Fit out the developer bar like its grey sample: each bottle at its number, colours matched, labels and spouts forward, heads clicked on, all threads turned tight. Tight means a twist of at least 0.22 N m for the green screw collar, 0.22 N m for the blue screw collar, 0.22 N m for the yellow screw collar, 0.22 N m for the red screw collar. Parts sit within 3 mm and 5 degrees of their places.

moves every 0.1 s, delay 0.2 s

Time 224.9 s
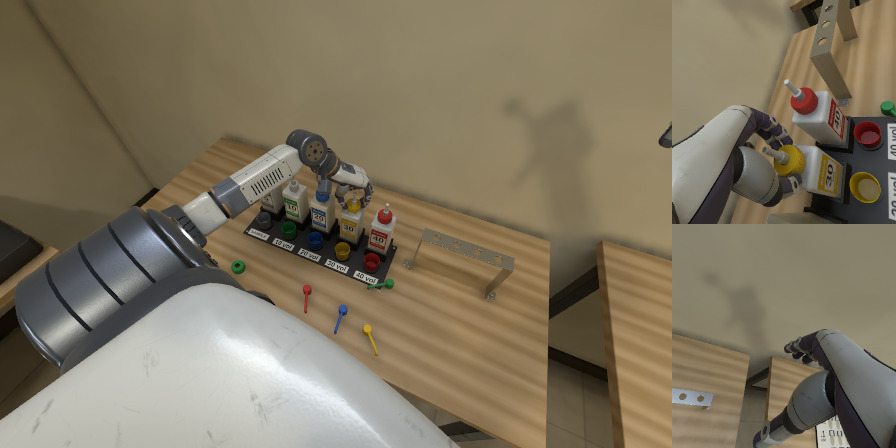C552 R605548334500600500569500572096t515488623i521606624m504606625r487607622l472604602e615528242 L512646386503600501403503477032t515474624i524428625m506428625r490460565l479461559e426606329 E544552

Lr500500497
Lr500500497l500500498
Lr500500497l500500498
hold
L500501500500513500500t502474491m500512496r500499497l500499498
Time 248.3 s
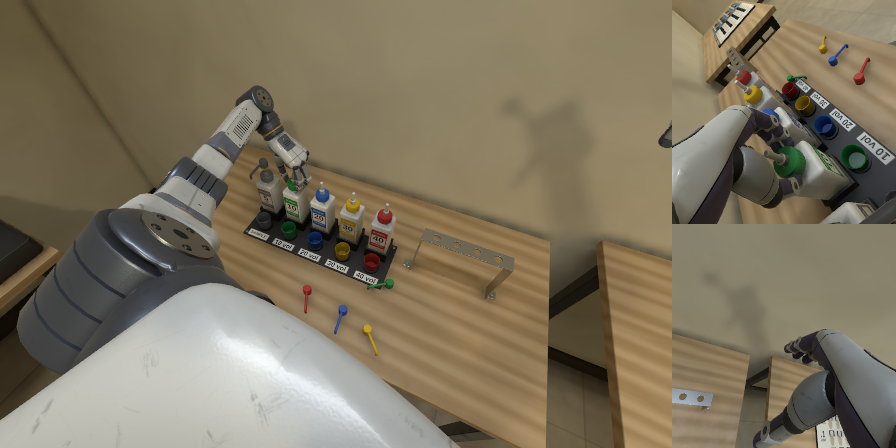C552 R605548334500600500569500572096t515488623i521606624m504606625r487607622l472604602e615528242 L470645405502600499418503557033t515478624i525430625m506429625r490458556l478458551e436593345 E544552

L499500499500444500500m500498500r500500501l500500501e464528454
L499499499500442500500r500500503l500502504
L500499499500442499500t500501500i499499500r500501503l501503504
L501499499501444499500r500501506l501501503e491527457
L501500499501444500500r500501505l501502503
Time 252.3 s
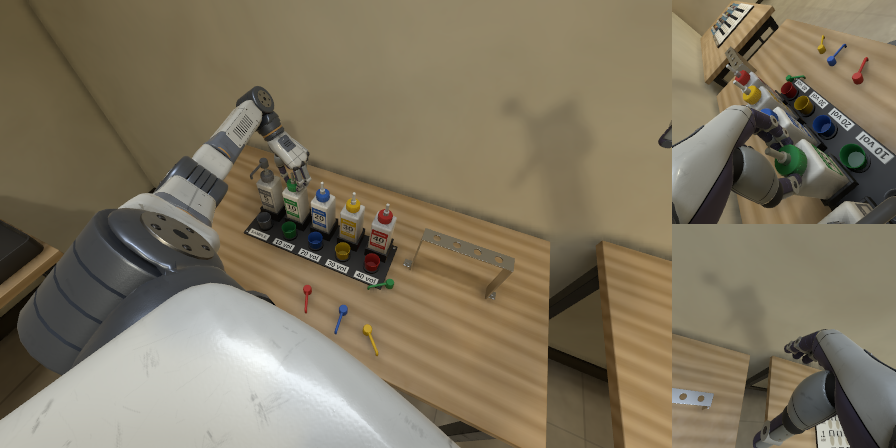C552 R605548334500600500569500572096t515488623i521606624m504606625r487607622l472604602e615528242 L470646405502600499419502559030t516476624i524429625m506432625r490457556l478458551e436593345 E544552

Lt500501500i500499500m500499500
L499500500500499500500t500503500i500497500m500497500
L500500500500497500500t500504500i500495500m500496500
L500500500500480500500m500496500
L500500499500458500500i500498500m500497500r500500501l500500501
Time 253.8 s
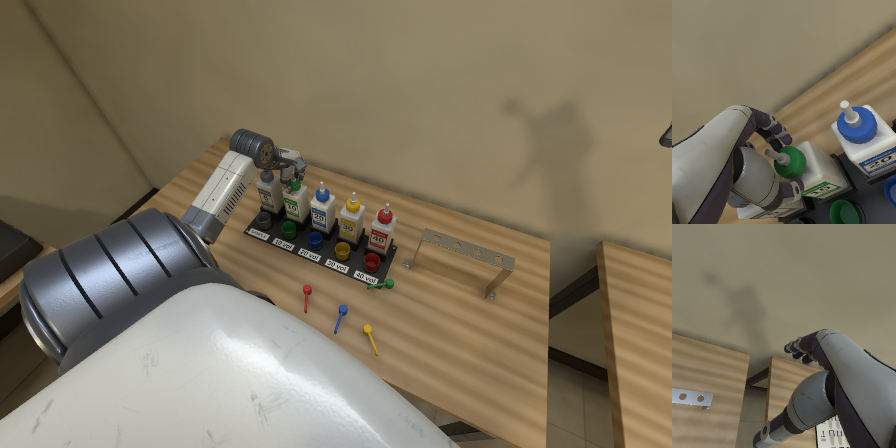C552 R605548334500600500569500572096t515488623i521606624m504606625r487607622l472604602e615528242 L470645405501600502470503404043t515482624i524424625m506424625r490460565l479461559e424617310 E544552

L503500501500442501500
L502500500499442501500t500499500i500501500m500501500
L502500500499442501500t500496500i500505500m500505500e559494525
L502500500499442501500
L502500500499456501500t500496500i500505500m500505500
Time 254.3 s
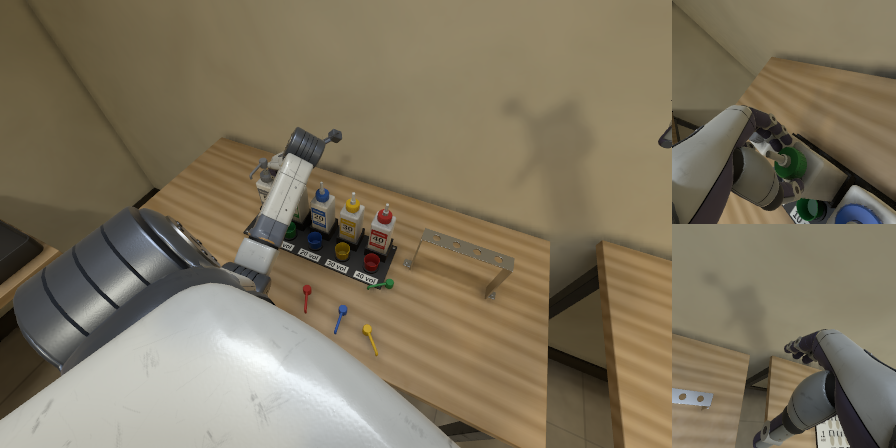C552 R605548334500600500569500572096t515488623i521606624m504606625r487607622l472604602e615528242 L470645405500600503571502429042t515482624i524425625m506425625r490459566l479461559e455627312 E544552

L503500500499481501500t500496500i500505500m500505500
L501500500499511501500t500501500i500502500m500501500
L500500499499539501500t501493499i499503499m500503499r500500499l500500499
L499500499500554500500t501484496i499506498m500506497r500500497l500500497e447514474
L499500499500558500500t501478494i499509497m500509496l501500497
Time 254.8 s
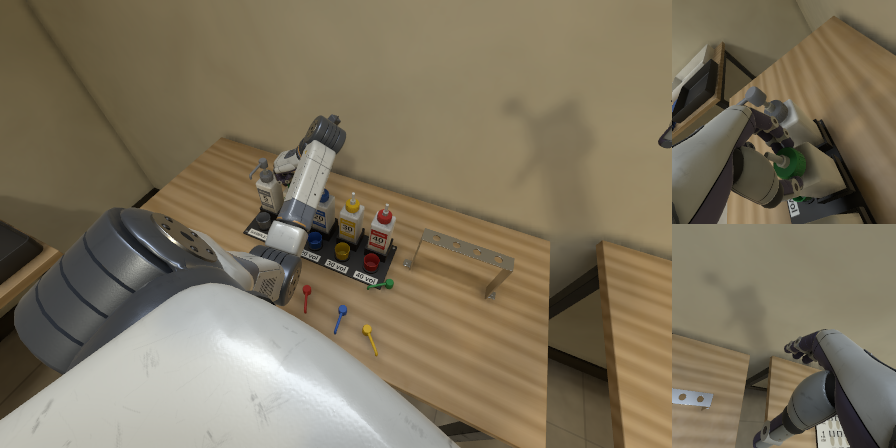C552 R605549334500600500569500572096t515488623i521606624m504606625r487607622l472604602e615528242 L470646405498600502590503457034t516479624i524431626m506430626r490459566l479461559e470623319 E544552

L499500500500559500500t500480495i499509498r500500497
L500500500500559500500t500480495i499510498m500511497r500500497l501499498
L500500500500559500500l500500498
L500500500500560499500r500500497l500500498
L499500500500559499500l500500498
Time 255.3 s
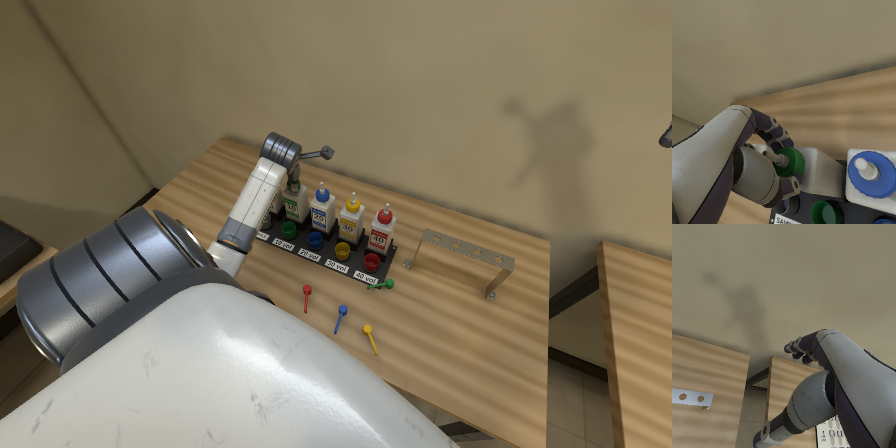C552 R605548334500600500569500572096t515488623i521606624m504606625r487607622l472604602e615528242 L470646405499600502506502400030t516476624i524431625m507430625r490460561l479460555e440625309 E544552

L499500501500557499500t500480495r500499497l500499498
L499500501500556499500e478468528
L499500501500555499500
L500500502500556499500r499499498l500499499
L499500502500558499500e522475546
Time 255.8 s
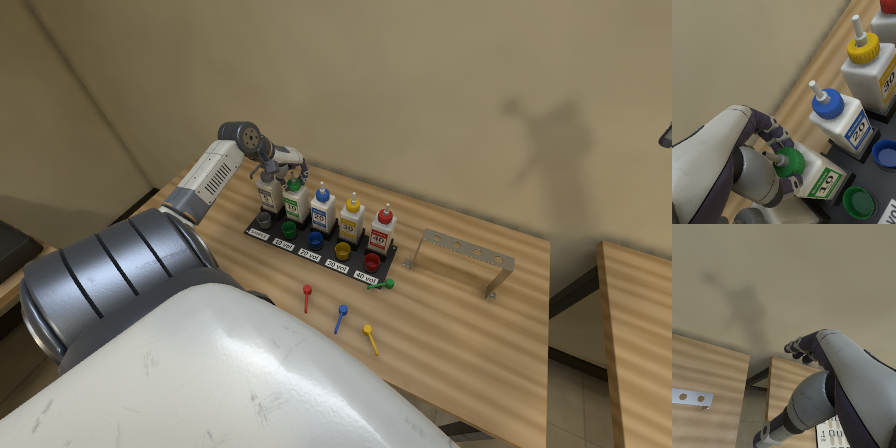C552 R605548334500600500569500572096t515488623i521606624m504606625r487607622l472604602e615528242 L470646405501600501415502447030t516476624i524431625m507430625r490459558l479460553e417609317 E544552

L499501502500558499500
L500501502499558499500
L500500502499548500500
L500499501499526500500
hold
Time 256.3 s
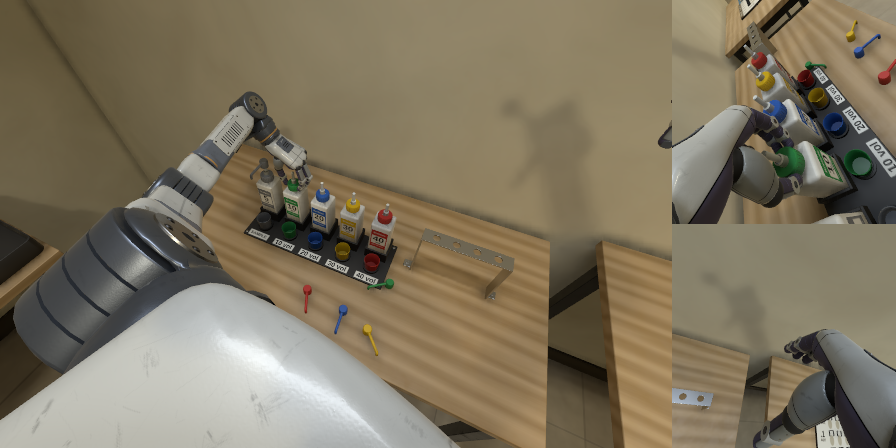C552 R605548334500600500569500572096t515488623i521606624m504606625r487607622l472604602e615528242 L470646405502600499411502546030t516476624i524431625m507430625r490458556l478459552e430595341 E544552

Lt499485496i499507498m499508497r500499499l500499499
Lt498487497i499506499
hold
Lt499486497
Lt500491498i500504499m500505498
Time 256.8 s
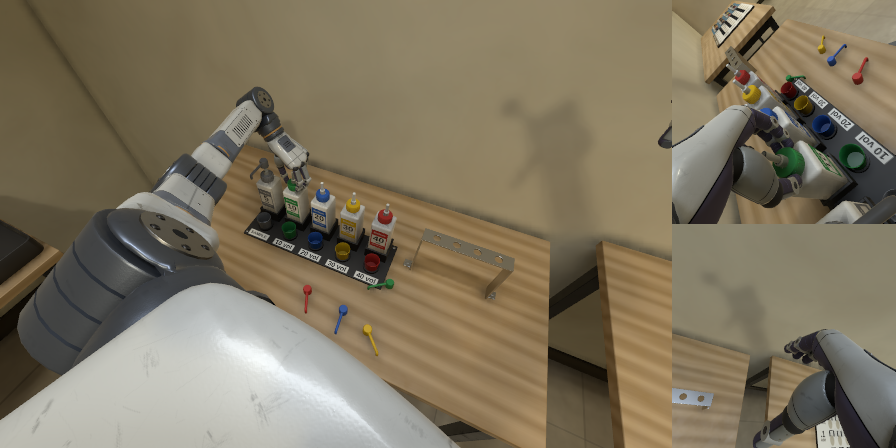C552 R605548334500600500569500572096t515488623i521606624m504606625r487607622l472604602e615528242 L470646405502600498419503558031t515477624i524431625m506430625r490457556l478458551e436592346 E544552

Lt500498500i500501500m500501500
Lt500501500i500498500m500498500
L500500500501499500500t500503500i500496500m500496500
L500501500501492500500t500504500i500495500m500495500
L500501500500472500500
L500500500500454500500i500497500r500502502l501501502
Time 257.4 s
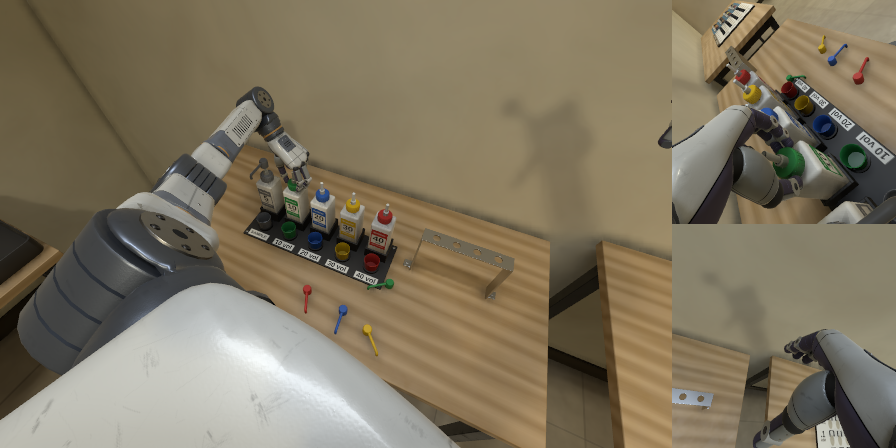C552 R605548334500600500569500572096t515488623i521606624m504606625r487607622l472604602e615528242 L470646405502600499418502558035t515479624i524429625m506428625r490457556l478458551e435592345 E544552

L499499499500446499500r500501504l500501503
L499498498500444499500r500503505l501502506e467523454
L500498499500445499500r500501506l500501504
L501499500500446499500l500500503
L501500500501447500500r500499503l500500502e497523467
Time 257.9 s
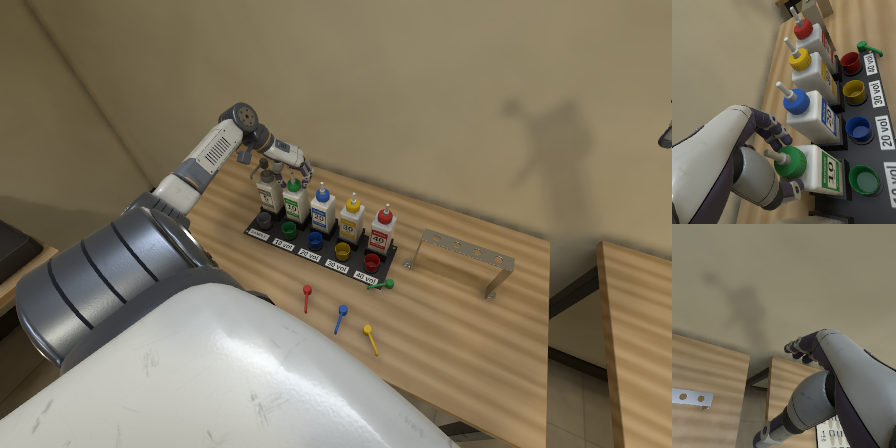C552 R605548334500600500569500572096t515488623i521606624m504606625r487607622l472604602e615528242 L470646405502600500401502483043t515482624i524424626m506424625r490459560l478459554e419601328 E544552

L501501499501447500500r500500502
L501500499500446500500r500500502e527531478
L501500500500445500500l501500501
L502500501500445500500r500500501
L502501501500444500500
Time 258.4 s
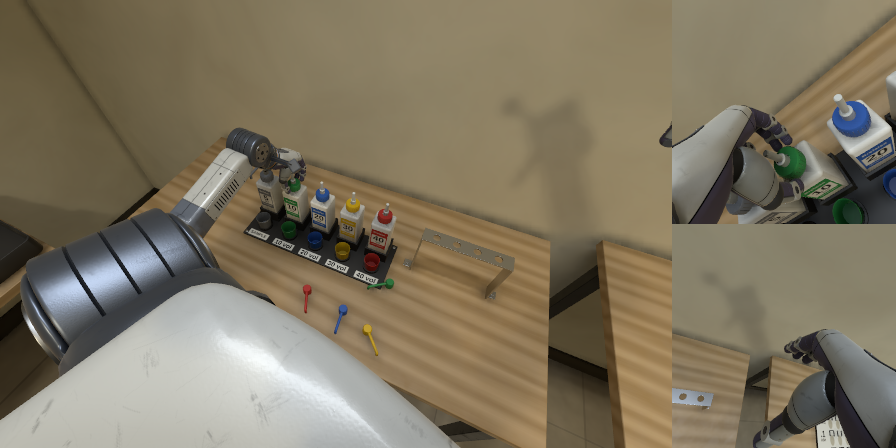C552 R605548334500600500569500572096t515488623i521606624m504606625r487607622l472604602e615528242 L470646405501600502461503408043t515482624i524424626m506424625r490460565l478460558e420614311 E544552

L502500501500444501500l500501501
L502501500499444501500
L502500500499444501500
L502500500499444501500t500495500i500505500m500505500e557491528
L502500501499444500500e559483530
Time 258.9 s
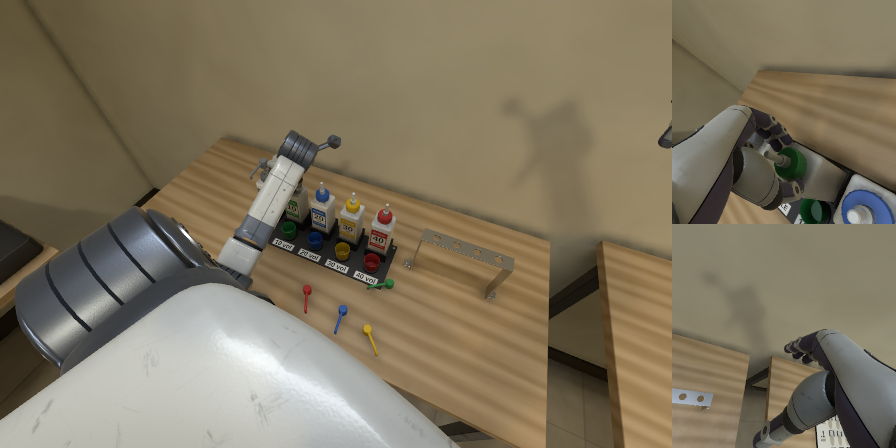C552 R605548334500600500569500572096t515488623i521606624m504606625r487607622l472604602e615528242 L470646405500600503559503420043t515482624i524424626m506424625r490460566l479461559e450626312 E544552

L502500501499448500500t500495500i500506500m500505500e565478526
L503500499498468501500t500496500i500505500m500505500
L504500498498494501500t501494499i499503499m500503499
L500500499499522500500t503479494i499509497m500509496r500499498l500500498
L499500500499543500500t504467488i498515495m500515493r500500497l501500497
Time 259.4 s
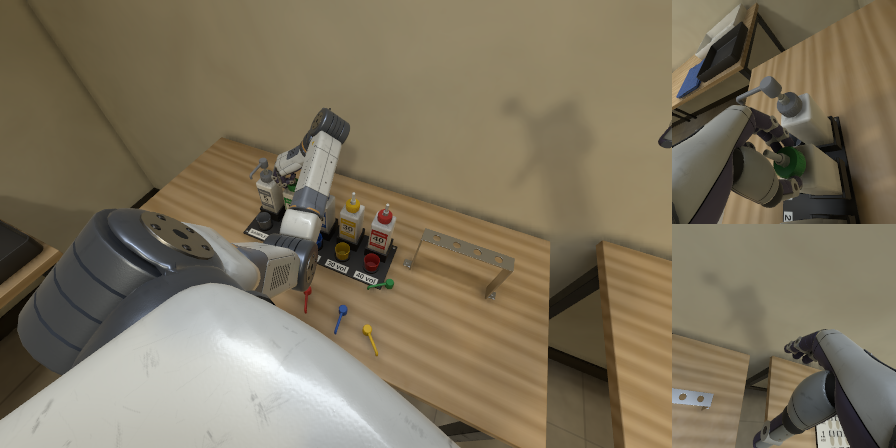C552 R605548334500600500569500572096t515488623i521606624m504606625r487607622l472604602e615528242 L470646405498600501600502497034t514478625i524430626m506429626r490460566l478461559e478618324 E544552

L499500499500553500500t503465487i498517495m500516494r500500497
L500500499500556500500t503465487i498519495m499518494r500500497l501499497
L501500499500556500500m499518493r500500497
L500500500500555500500t502466487r500500497l500500498
L500500500501555500500t502468488i497517495m500515494r500500497l500500498
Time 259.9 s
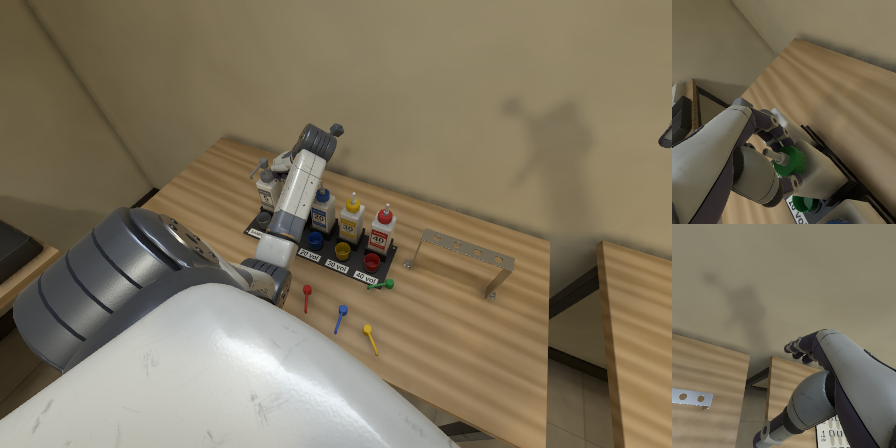C552 R605548334500600500569500572096t515488623i521606624m504606625r487607622l472604602e615528242 L470646405498600502572502431030t516475624i524430625m506431625r490460562l479461556e462627313 E544552

L499500500501556499500t501471490i497516496m500514495l500499498
L499500500500556499500t501473491i498515496m500512495r500499497l500499498
L499500501500556499500t501475492i499514496l500499498
L499500501500556499500t501476493m500511496
L499500501500555499500t500477493i498513496r500499499l500499499e472468528
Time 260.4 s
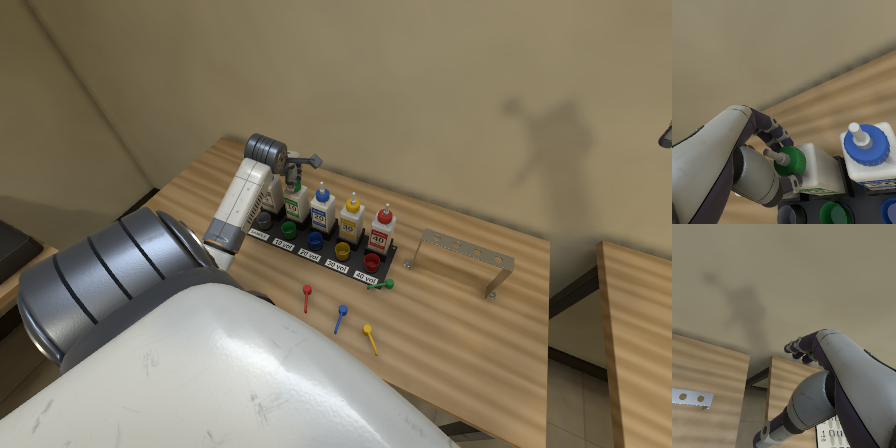C552 R605548334500600500569500572096t515488623i521606624m504606625r487607622l472604602e615528242 L470646405500600503477503403030t516476624i524430626m506431625r490459558l479459553e433623308 E544552

L499500502500555499500
L500500502500555499500i498512497r500499499e503474540
L500500502500556500500t501473491i498514496m500512495r499499499
L500500501500552500500t501471490i499516496m500513495
L499499501499533499500t498469489i499517495m500513495
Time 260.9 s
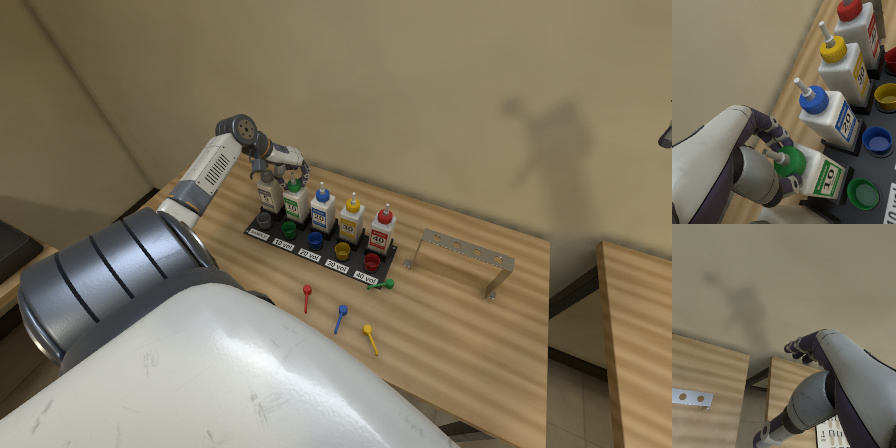C552 R605548334500600500569500572096t515488623i521606624m504606625r487607622l472604602e615528242 L470646405502600501405502470030t516476624i523430625m506431625r490458556l478458551e421607324 E544552

Lt494467488i498519495m501513495r500499500
L500499499500503500500t491469488
Lt490470489i498518495m501512496
Lt489472490i499518495m501511496
L500500499500503500500t487475491i499516495m501510496
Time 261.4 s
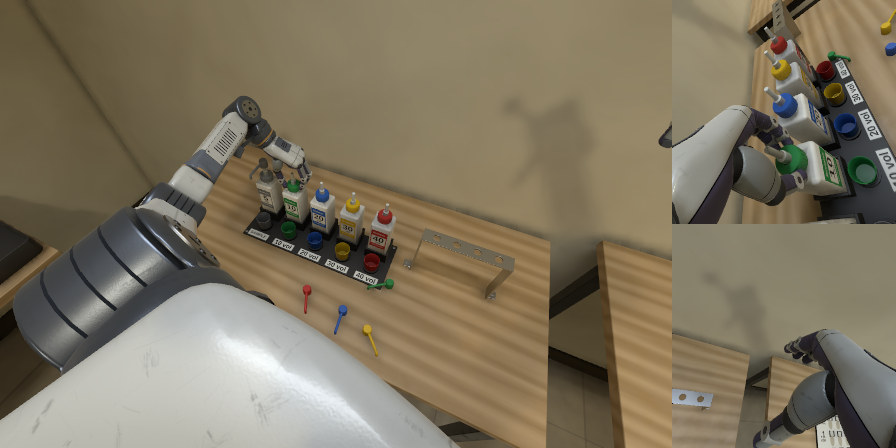C552 R605548334500600500569500572096t515488623i521606624m504606625r487607622l472604602e615528242 L470646405503600500402503518028t523475624i523430626m505433625r490457556l478458551e426599335 E544552

L500500499500516500500t486477492i499515496m501509496
L500500500500528500500t485479493i498513497m502508497
L500500500500522500500m502507497
Lt485480494
Lm502506498
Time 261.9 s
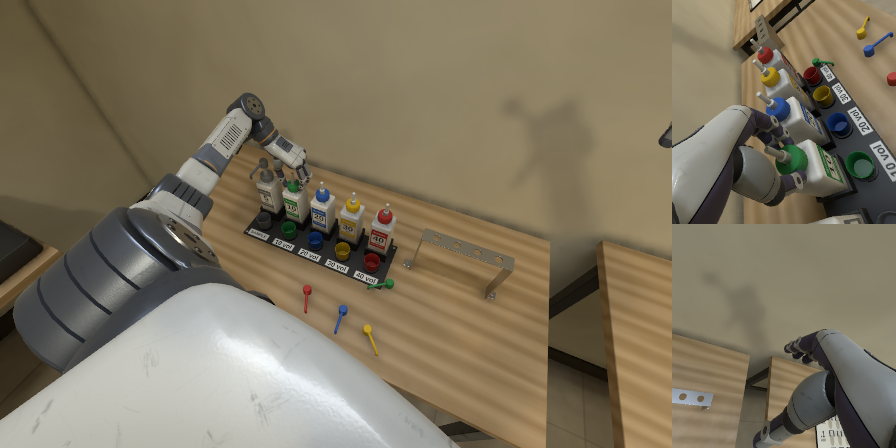C552 R605548334500600500569500572096t515488623i521606624m504606625r487607622l472604602e615528242 L470646405503600499407503537028t522475624i524430626m505434625r490457556l478458551e431596340 E544552

Lt485478493i499514496
hold
hold
Lt494484496i500511498m501505498
Lt496494499i500504500m500502500
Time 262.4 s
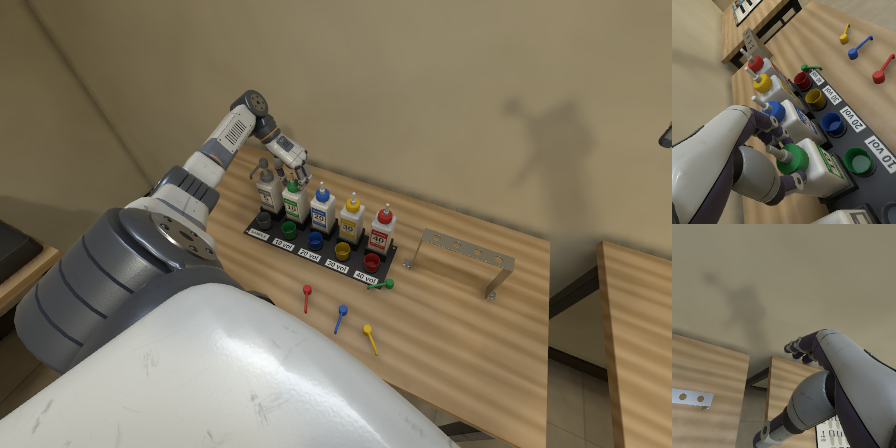C552 R605548334500600500569500572096t515488623i521606624m504606625r487607622l472604602e615528242 L470646405503600499410503543029t522475624i524429626m505434625r490457556l478458551e432595342 E544552

Lt500501500i500499500m500499500
Lt499503500i499497500m500496500
Lt498505500i499495500m500494500
Lt494508500i500492499m501488500r500502503l501502502
L500500500500501500500t493507500i500496499r500501503l501503503
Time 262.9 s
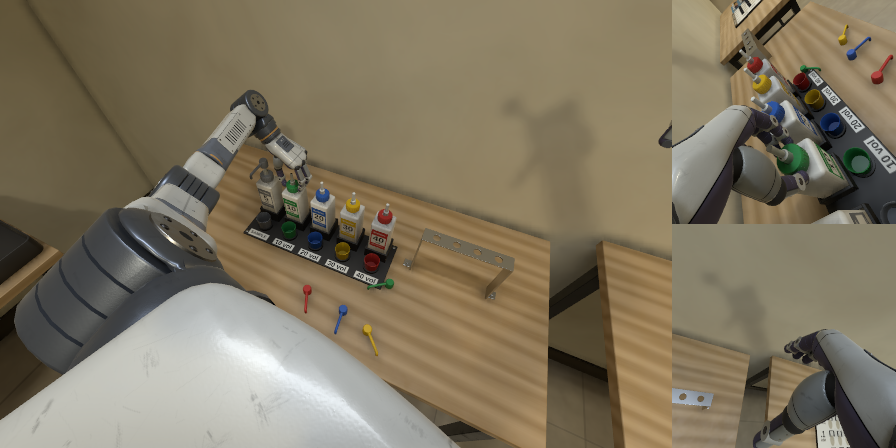C552 R605548334500600500569500572096t515488623i521606624m504606625r487607622l472604602e615528242 L470646405503600499410503544033t524478624i524427626m505432625r490457556l478458551e432595342 E544552

Lt494503500i500499500m501495500r500502507l501502506
L500498500r500500504
L500488500r500500504l500500503
L500478500r500500502l500500502
L500473499t499500500r500500502l500500502
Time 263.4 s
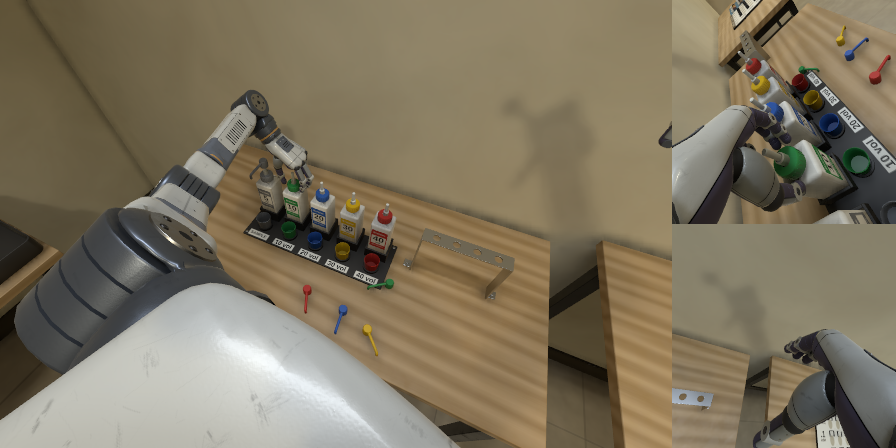C552 R605548334500600500569500572096t515488623i521606624m504606625r487607622l472604602e615528242 L470646405503600499411503545048t516485624i523422626m506421625r490459562l479461557e432595342 E544552

L501473497500499500500t499499500i500501500r500501502
L502482491500495500500
L503495483500491500500
L504509473500487500500m500501501
L505519465499483499500i500501500m500500501
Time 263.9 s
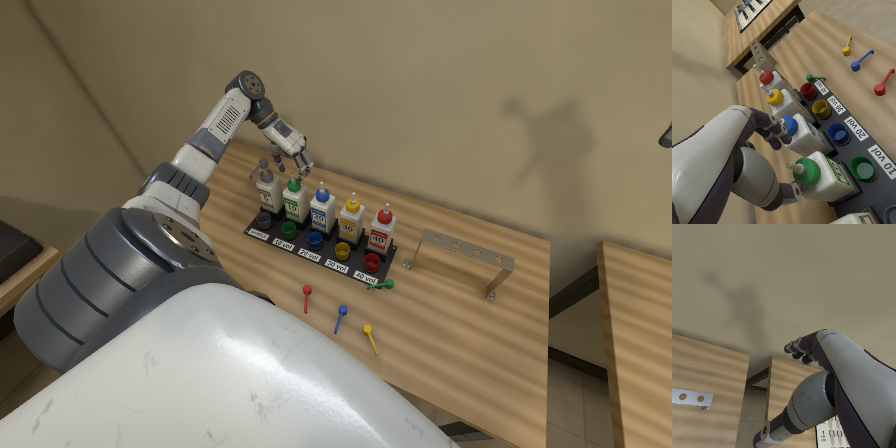C552 R605548334500600500569500572096t515488623i521606624m504606625r487607622l472604602e615528242 L470634403502600499410502542047t515484624i523423626m506422625r490460565l478461559e428593341 E544552

L507528458499479499500t500494499i500504499m500502499
L508532453500477499500t500499500i500501500m500501500
L508534451500477499500t501492499i500504499m500505499r500500499e487533434
L508534450500476500500t500500501i500501500m501502500r500500501e494530431
L508534451500476500500t500494499i500504499m500503499r500500499e499525430
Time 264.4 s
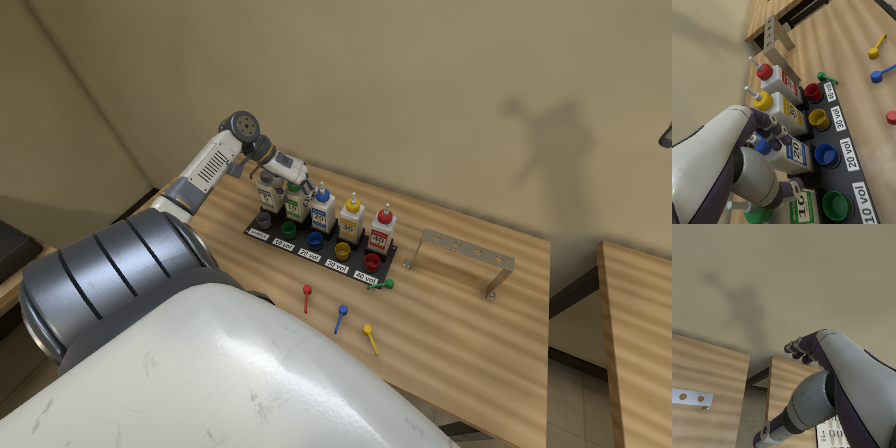C552 R605548334500600500569500572096t515488623i521606624m504606625r487607622l472604602e615528242 L474645384503600500401503510041t515481624i523425625m506423625r490460566l478461559e415607317 E544552

L508535451500476499500t500501500i500499500m500500501r500500501e505521428
L508535451500477499500t500502500i500499500m500501500e512517427
L508534453500477500500t500502501m500499501
L508532459500480500500t500501500i500500501m500501500e517505439
L507530467500484500500e508498456
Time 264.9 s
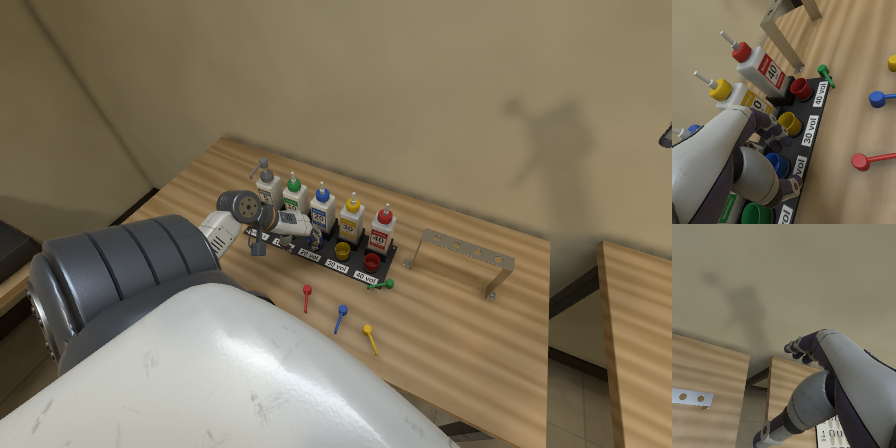C552 R605548334500600500569500572096t515488623i521606624m504606625r487607622l472604602e615528242 L478664357504600502406504466037t515478624i523427625m506426625r490460566l478461559e416620278 E544552

L504526481500491500500e496494481
L501522492e491494498
L499512499e493496503
L500504500500500500500e497498502
L500500500e499500501
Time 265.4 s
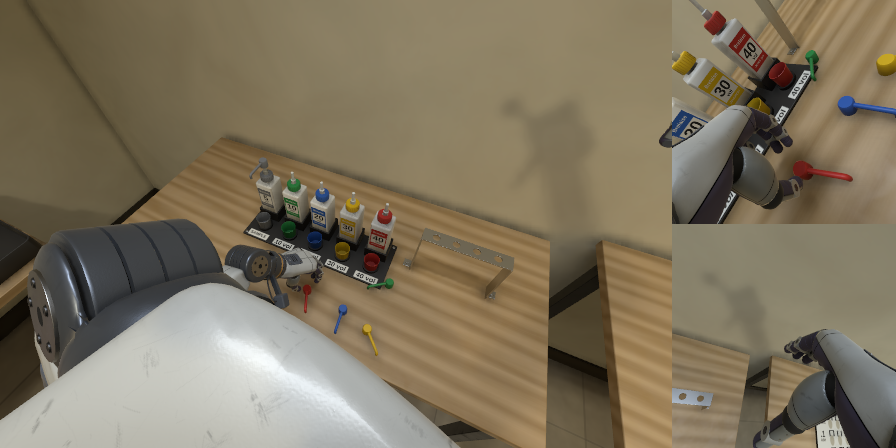C552 R605548334500600500569500572096t515488623i521606624m504606625r487607622l472604602e615528242 L481678343503600503417504444037t515479624i523427626m506427625r490460566l478461559e418620260 E544552

hold
L500501500i500502500
L499508500i500501500m500501500
L498515500i500501500
L498516500t500492499i500505499m500504499r500500499
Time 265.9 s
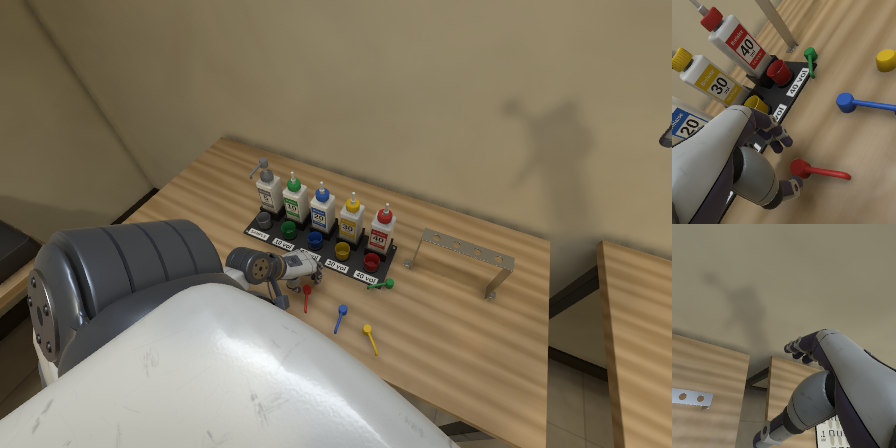C552 R605548334500600500569500572096t515488623i521606624m504606625r487607622l472604602e615528242 L480679343503600503417504444037t515479624i523427626m506427625r490460566l478461559e418619260 E544552

L500513500t500498501i500502500m500502500r500500499
L500508500t501490499i500506499m500505499r500500499l500500499
Lt500502500i500499500m500500501r500500501l500500501
Lt500503500r500500501
hold
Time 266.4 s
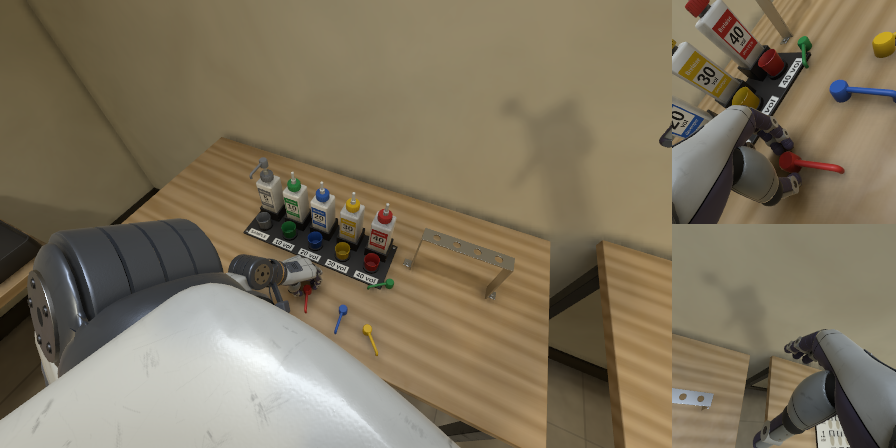C552 R605548334500600500569500572096t515488623i521606624m504606625r487607622l472604602e615528242 L480686343503600503417504444028t515474624i523432625m506431625r490460565l478461559e418620261 E544552

Lt500497501i500504501m500505500
Li500504500
Lt500495500i500506500m500506500
Lt500494500i500507500m500506500
Lm500506500
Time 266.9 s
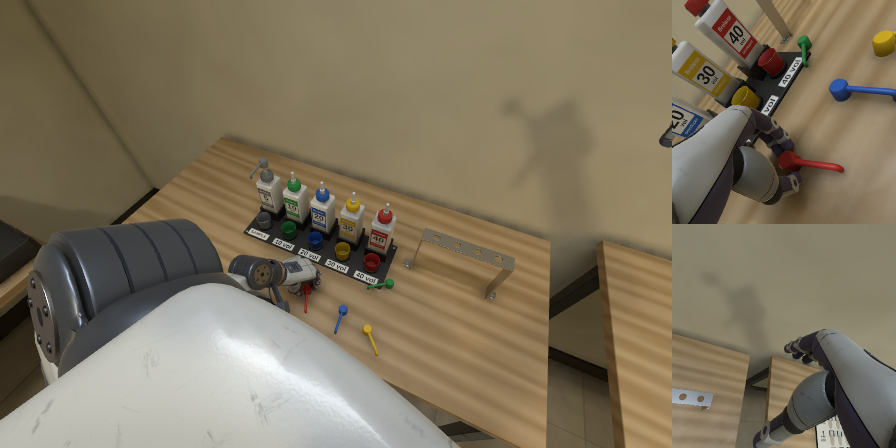C552 R605548334500600500569500572096t515488623i521606624m504606625r487607622l472604602e615528242 L480686343503600503417504444024t515473625i523434626m506434626r490460566l478461560e418620261 E544552

Lt500499499i500502499m500501499
Lt500493498i500503498m500503498r500500499l501500499
Lt501487496i499505498m500505497r500500497l501500497
L501498500t501484495i499507498m500507497
L501489500r500500497l501500497
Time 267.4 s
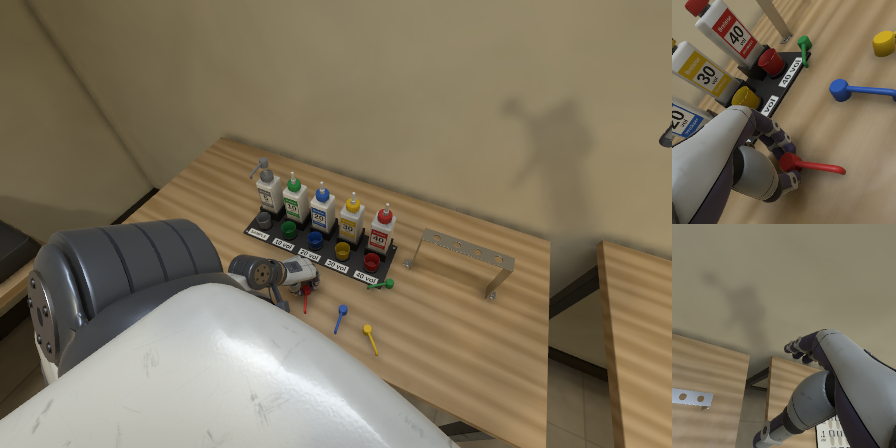C552 R605548334500600500569500572096t515488623i521606624m504606625r487607622l472604602e615528242 L480686343503600503417504444018t515472625i524438625m506438625r490460566l478461560e418620261 E544552

L503477502t501486496i499508498r500500497l501500497
L509465506500502500500r500500497
L517457511499504500500r500500497l500500498e501503519
L526455517499506500500r500500497l500500498e505508531
L532456521500508500500e509510543
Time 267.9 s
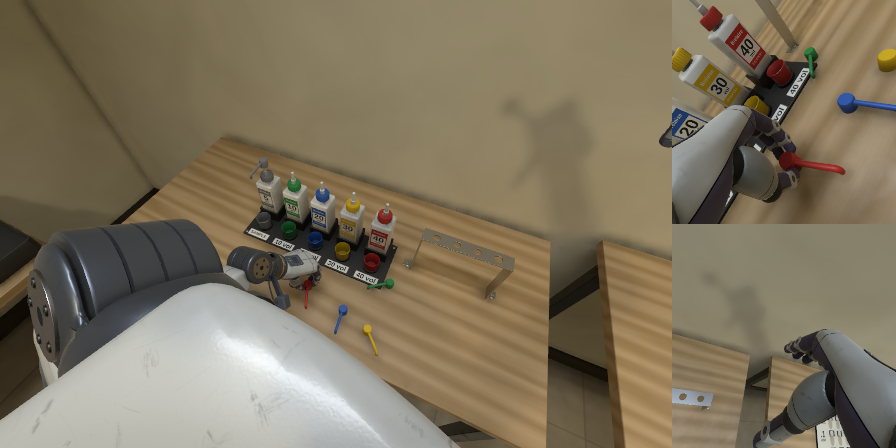C552 R605548334500600500569500572096t515488623i521606624m504606625r487607622l472604602e615528242 L482677344504600503417504445016t515470624i524438626m506438625r490460561l479461555e417619262 E544552

L537458524500509500500r500499498l500499498
L538461525500509500500
L540462525500509500500
L540463525500509500500t502486496r499499499l500499499
L541464526500509500500e532498556
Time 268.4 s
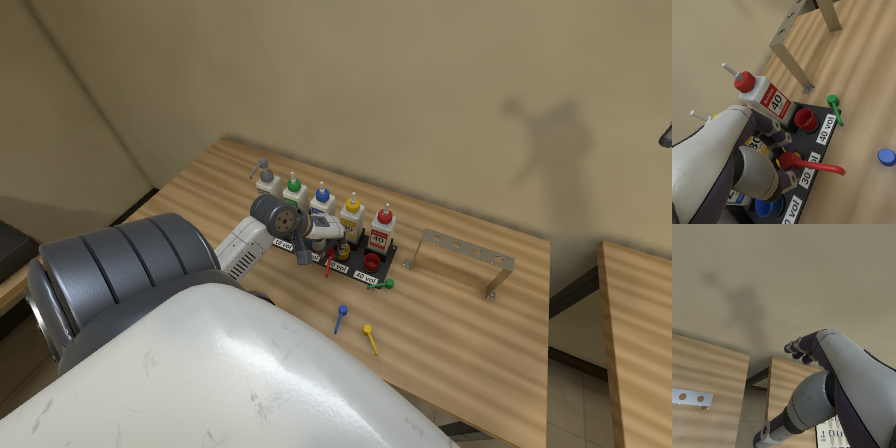C552 R605548334500600500569500572096t515488623i521606624m504606625r487607622l472604602e615528242 L499654355504600502410504457016t515470624i524438626m506438625r490460558l479460552e423624285 E544552

L540464526500509499500e536495553
L540465525500509499500r500499499l500499499e537490550
L537467524500509500500e537487545
L531474520500507500500
L524484515500506499500
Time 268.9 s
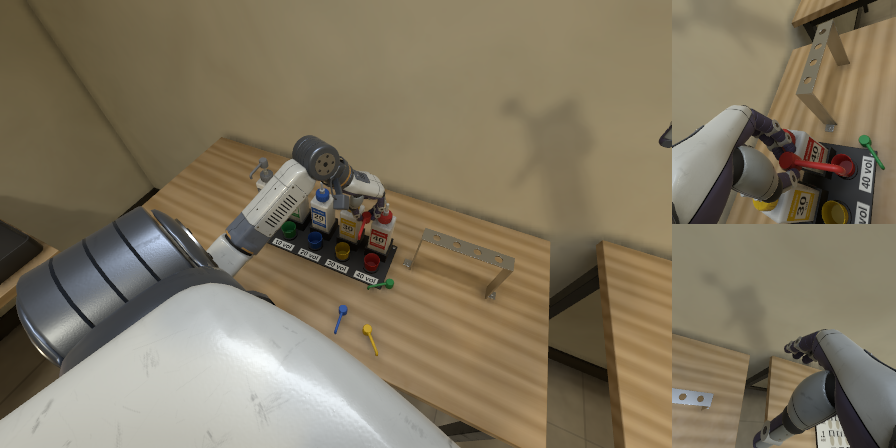C552 R605548334500600500569500572096t515488623i521606624m504606625r487607622l472604602e615528242 L521634369504600501404504473016t515470624i524438626m506438625r490459557l478459551e440622315 E544552

L516497509500504499500
L508506505
L503507502
hold
hold
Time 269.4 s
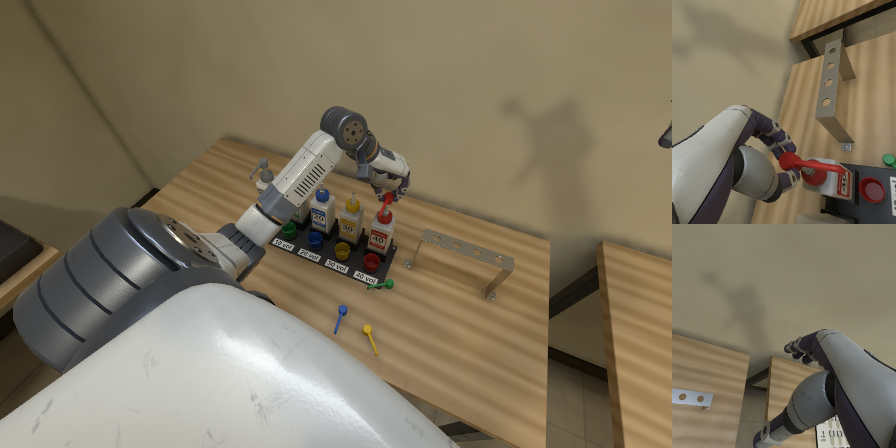C552 R605548334500600500569500572096t515488623i521606624m504606625r487607622l472604602e615528242 L532629376504600500402504482016t515470624i524438626m506438625r490458556l478458551e451617327 E544552

hold
L500502500499499499500
L499505500498498499500
L499507500
L500507500
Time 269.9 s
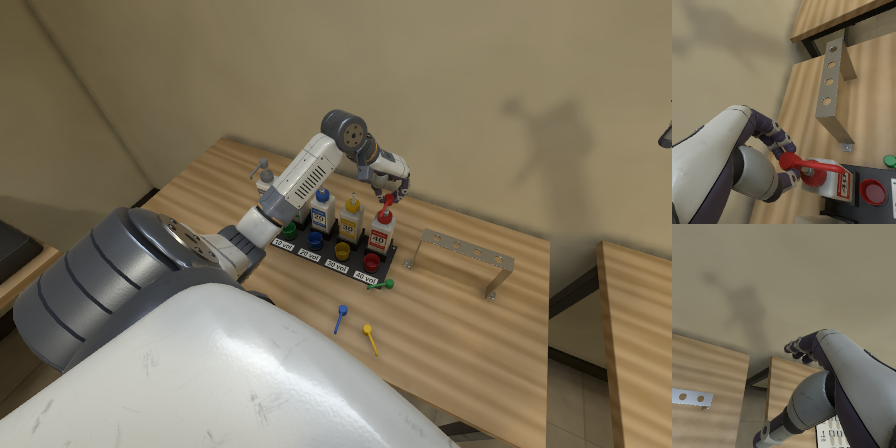C552 R605548334500600500569500572096t515488623i521606624m504606625r487607622l472604602e615528242 L533630376505600500402505481016t515470624i524438626m506438625r490458556l478458551e451618326 E544552

hold
L500502500
hold
hold
Lt503477492i497513495m499510496r500499500l500500501
L500502500t505467486i497518493m499515493
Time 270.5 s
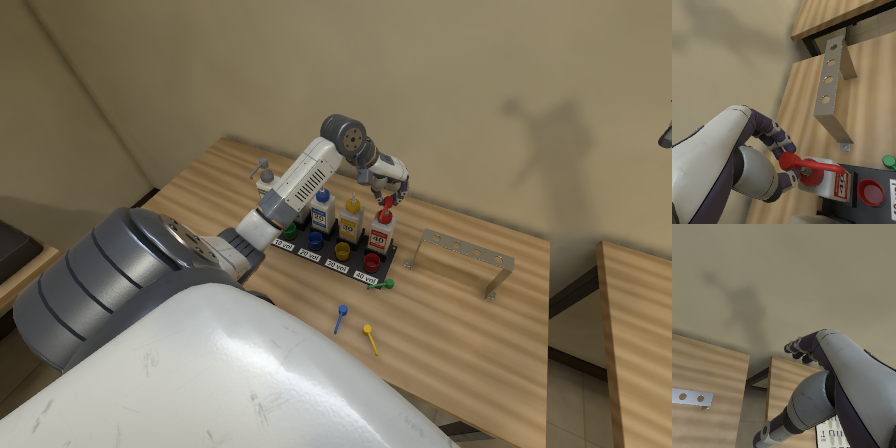C552 R605548334500600500569500572096t515488623i521606624m504606625r487607622l472604602e615528242 L533632376505600499402505480016t516470624i524438626m506439625r490458556l478458551e451619325 E544552

L500506500t505466485m499516493
L500511500i497518493l501500500
L500514500
L500515500i496519492
L500515500
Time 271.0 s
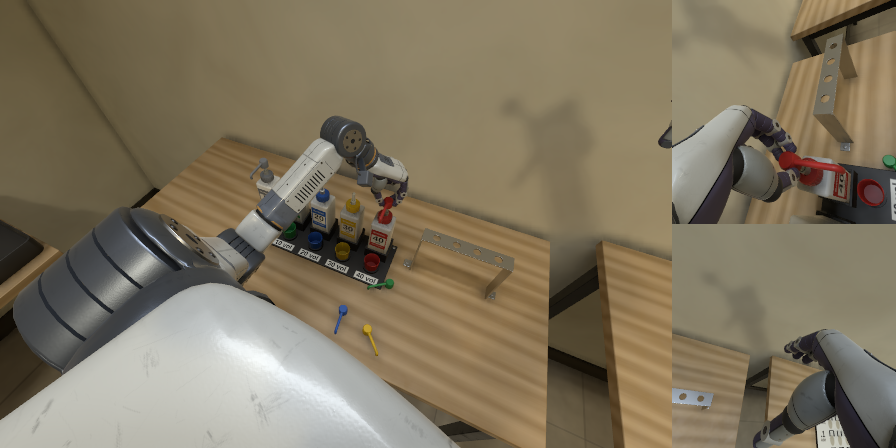C552 R605548334500600500569500572096t515488623i521606624m504606625r487607622l472604602e615528242 L533633376505600499402505480014t516469624i525439625m506440625r490457556l478458551e451619325 E544552

Lt503467485i497518493m500516492
hold
hold
L500506500
L500501500t502474490i496513496m498512495
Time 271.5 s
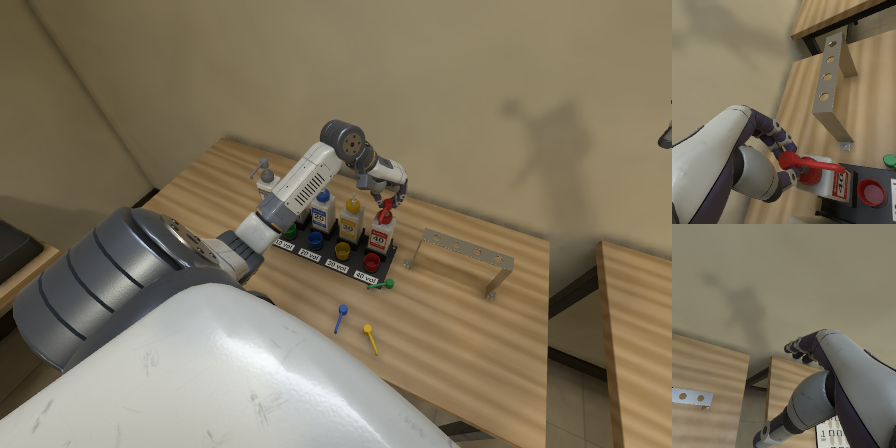C552 R605548334500600500569500572096t515488623i521606624m504606625r487607622l472604602e615529243 L533634377506600500402506480014t516469624i525439625m507440625r490457556l478458551e451619325 E544552

L500501500t501491498i498504499m499504499
Lt500501500i500499500m500499500
Lt500503500i501497500m501497500
Lt500504499i501496499m501496499
Lt500508500i500491500m500491500r500501502l501502502
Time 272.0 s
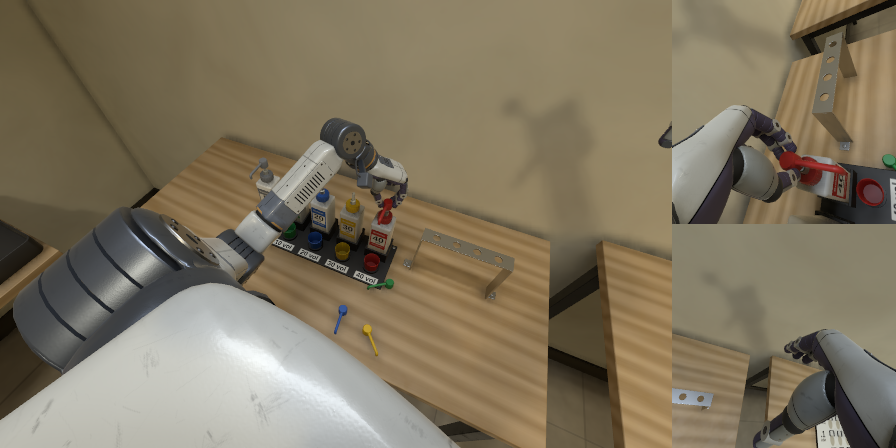C552 R605548334500600500569500572096t515488623i521606624m504606625r487607622l472604602e615528242 L532634376505600499402505480017t516470624i525438626m507438625r490457556l478458551e451619324 E544552

L501500500t499506500i498493500m499492500r500502506l500501503
Li498496500m499495500r500502506l500502506
L500497500t499500500m499499500r500501503
L500488500r500500502l500500503
L499478499r500500502l500500502
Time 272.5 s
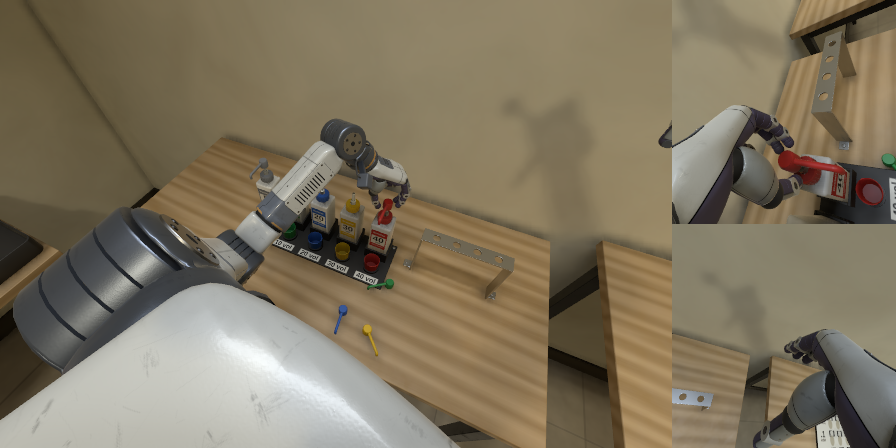C552 R605548334500600500569500572096t515488623i521606624m504606625r487607622l472604602e615528242 L532634376505600499402505480034t515478624i524429625m507429625r490459561l478460555e451619324 E544552

L496472493
L492473484r500500502
L486480471500499500500r500500502l501500501e488505490
L480491460t500501500e481511478
L476504452500499500500
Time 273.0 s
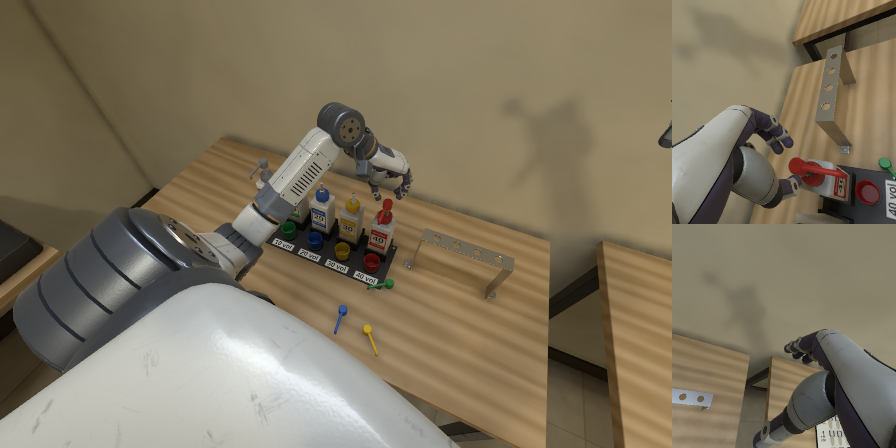C552 R605548334500600500569500572096t515488623i521606624m504606625r487607622l472604602e615528242 L531623373505600499402505480033t515477624i524429625m507429625r490459564l478461559e449617327 E544552

L475514449500499500500i500499500m500499500
L475523451500498500500
L476531456500498501500
L481540467e473506446
L485549477500499501500
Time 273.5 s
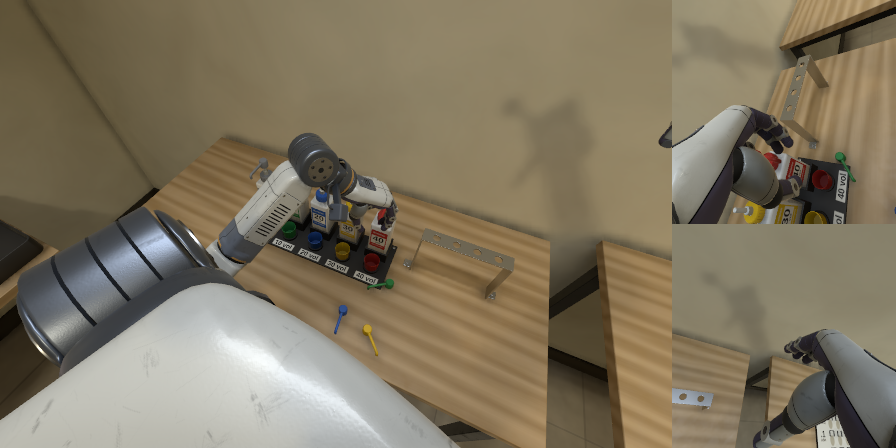C552 R605548334500600500569500572096t515488623i521606624m504606625r487607622l472604602e615528242 L518627348505600500403505478035t515478624i524428625m507428625r490459566l479460559e434623308 E544552

L490556488500498501500
L492559494t500501500i500499500
L491556493500499500500e493498468
L489553487500499500500e493497467
L487545481501498500500e492495469
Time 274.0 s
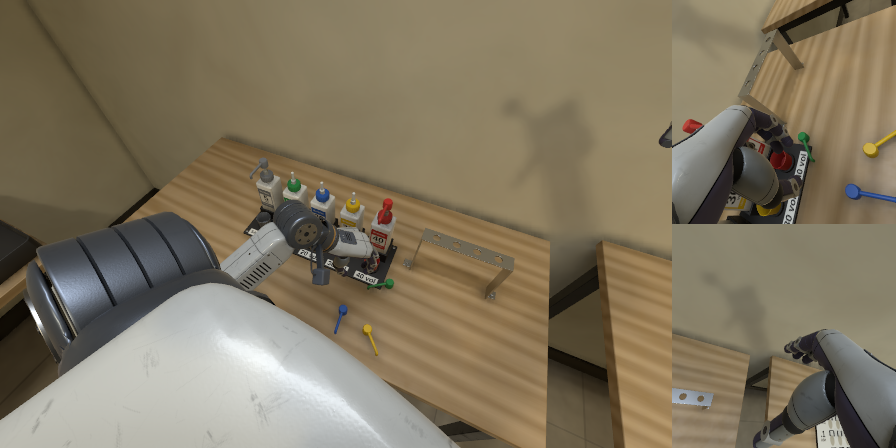C552 R605548334500600500569500572096t515488623i521606624m504606625r487607622l472604602e615528242 L511653337504600501403504475035t515478624i524428625m507428625r490459566l479460559e423624283 E544552

L487538479e492494473
L492529485e496496483
L497523494e500499492
L499513499
hold
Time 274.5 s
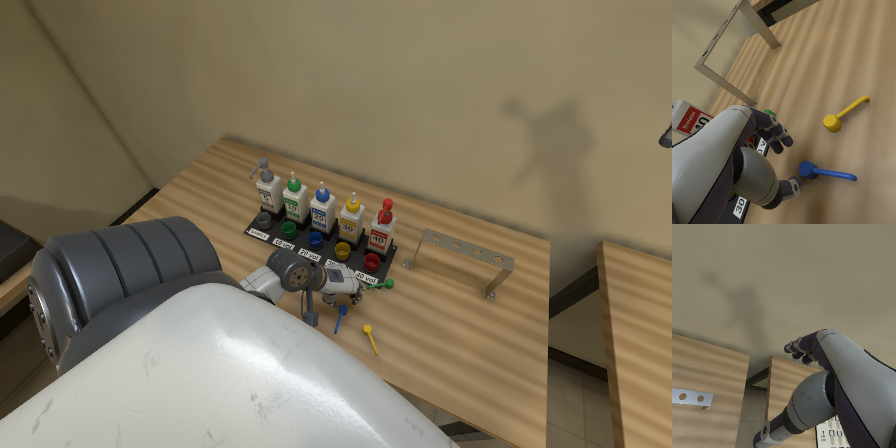C552 R605548334500600500569500572096t515488623i521606624m504606625r487607622l472604602e615528242 L505676329504600501404504473036t515479624i524427625m507428625r490459566l479460559e420622269 E544552

hold
hold
L500507500t500499500
L500515501t501494500i499503500m500503500r500500499l500500499
L500518501t500498500i500503500m500502500r500501500l500501500
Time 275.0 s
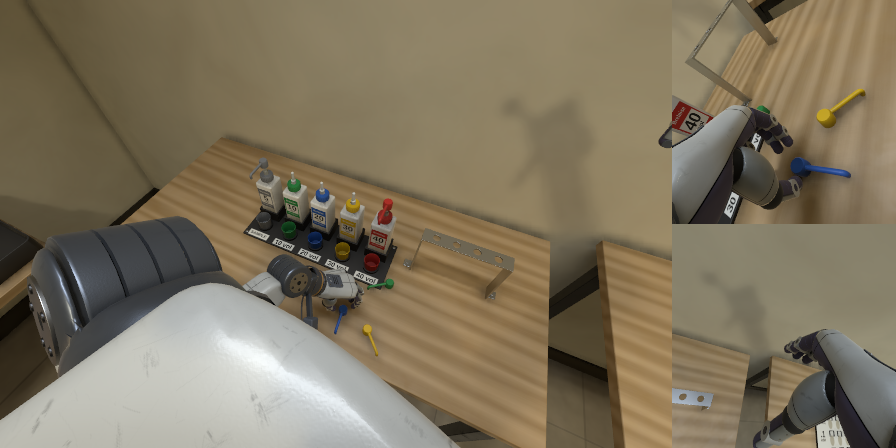C552 R605548334500600500569500572096t515488623i521606624m504606625r487607622l472604602e615528242 L505679328504600501404504473036t515479624i524427625m507428625r490459566l479460559e420622268 E544552

L500515500t501489498i499506499m500506499r500500499l500500499
L500508500t500502500i500501500m500500501r500500501l500500501
L500502500t500503501m500499501
hold
Lm500499500
